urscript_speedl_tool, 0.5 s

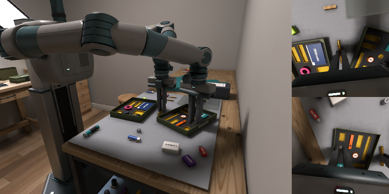R 188 325 590, 0 100 -1, -64 1 77, 18. L 69 336 746, 0 100 0, 89 0 -45, 10. Base. Camera 1180, -1 34 94, 100 4 0

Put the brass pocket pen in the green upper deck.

speedl(in_tool([0.015, -0.015, -0.068, 0.00, 0.00, -0.18]), a=5) # right
rq_move(219) # right
speedl(in_tool([-0.008, 0.009, -0.083, 0.00, -0.01, 0.09]), a=5) # left
rq_move(254) # left
set_base([0.000, 0.000, 0.000])
